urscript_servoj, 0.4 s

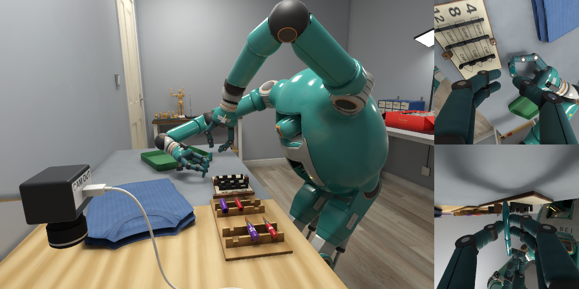R joints 79 49 -57 68 -40 88 -10, 477 -76 57, -53 76 -36, -82 -57 0, 6, tips 0 -12 145, 12 11 147, -12 11 146. L joints 147 48 -110 121 -85 43 72, 432 -34 150, 22 -30 -93, 84 -43 33, 19, tips 0 19 146, 12 -17 147, -12 -17 146. Torso joints 386. Base. Camera 732 878 365, -31 -93 -21, -95 32 -4
servoj([1.3872, 0.8586, -0.9938, 1.1801, -0.6992, 1.5344, -0.1706]) # right
rq_move(243) # right
set_thumb([0.000, -0.012, 0.145]) # right
set_index([0.012, 0.011, 0.147]) # right
set_middle([-0.012, 0.011, 0.146]) # right
servoj([2.5617, 0.8461, -1.9119, 2.1096, -1.4887, 0.7527, 1.2552]) # left
rq_move(217) # left
set_thumb([0.000, 0.019, 0.146]) # left
set_index([0.012, -0.017, 0.147]) # left
set_middle([-0.012, -0.017, 0.146]) # left
set_torso([0.386])
set_base([0.000, 0.000, 0.0000])

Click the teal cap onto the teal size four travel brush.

servoj([1.3790, 0.8454, -0.9985, 1.1588, -0.7080, 1.5359, -0.1894]) # right
rq_move(255) # right
set_thumb([0.000, -0.002, 0.141]) # right
set_index([0.012, 0.003, 0.144]) # right
set_middle([-0.012, 0.003, 0.143]) # right
servoj([2.5243, 0.8286, -1.9372, 2.1168, -1.5688, 0.7262, 1.3051]) # left
rq_move(218) # left
set_thumb([0.000, 0.018, 0.146]) # left
